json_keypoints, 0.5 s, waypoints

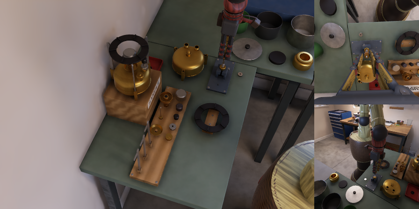R 578 -228 145, 0 0 -100, -43 90 0, 26. Camera 83 616 1162, 41 -40 -82, -71 -70 -2
{"arm": {"points": [578.5, -228.4, 265.2, 587.9, -249.0, 145.1, 568.0, -207.4, 145.2]}}

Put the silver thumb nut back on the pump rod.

{"arm": {"points": [563.7, -244.3, 297.5, 574.3, -266.9, 177.4, 552.6, -221.4, 177.6]}}
